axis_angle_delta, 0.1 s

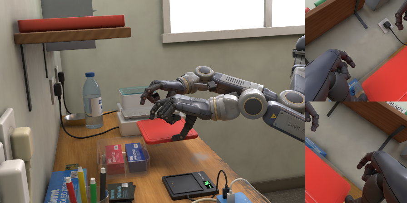R 726 -68 118, 66 25 -71, 66 26 70, 44, tips 14 6 119, 15 87 120, 6 43 74, -10 40 66, -22 39 60. L 732 135 120, 65 -27 -71, -65 28 -70, 44, tips 14 -6 119, 15 -87 120, 6 -44 74, -10 -40 66, -21 -39 60. Camera 926 1058 409, -18 -96 -23, -98 19 -5

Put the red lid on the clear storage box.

right position: 4.1 1.6 0.1; rotation: 0.49 -0.29 -0.82 0.9; gripper: 4.3; thumb: 0.5 0.2 0.0; middle: 0.0 0.0 0.0; ring: 0.0 0.0 0.0; little: 0.0 0.0 0.0
left position: 4.1 1.1 0.1; rotation: -0.43 -0.67 -0.60 0.8; gripper: 4.3; thumb: 0.5 -0.1 0.0; index: 0.0 0.0 0.0; ring: 0.0 0.0 -0.1; little: 0.0 0.0 0.0
